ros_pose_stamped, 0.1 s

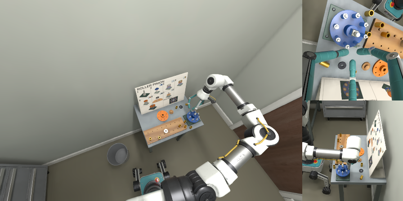R 520 -435 907, -12 28 -95, 6 96 28, 21, tips 0 -16 199, 15 9 200, -14 8 200. Base. Camera 194 -27 1725, 50 -12 -86, -24 -97 -1
pose: {position: {x: 0.5204, y: -0.4348, z: 0.9069}, orientation: {x: -0.022, y: -0.988, z: -0.143, w: 0.063}}
gripper: {position: 0.0208}
thumb: {thumb_x: 0.0000, thumb_y: -0.0164, thumb_z: 0.1992}
index: {index_x: 0.0150, index_y: 0.0085, index_z: 0.2000}
middle: {middle_x: -0.0145, middle_y: 0.0084, middle_z: 0.1997}
base: {forward: 0.0000, left: 0.0000, turn_left: 0.000}

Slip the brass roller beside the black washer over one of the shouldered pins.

pose: {position: {x: 0.5353, y: -0.4420, z: 0.9031}, orientation: {x: -0.118, y: -0.973, z: -0.181, w: 0.077}}
gripper: {position: 0.0210}
thumb: {thumb_x: 0.0000, thumb_y: -0.0163, thumb_z: 0.1992}
index: {index_x: 0.0150, index_y: 0.0087, index_z: 0.1999}
middle: {middle_x: -0.0145, middle_y: 0.0085, middle_z: 0.1997}
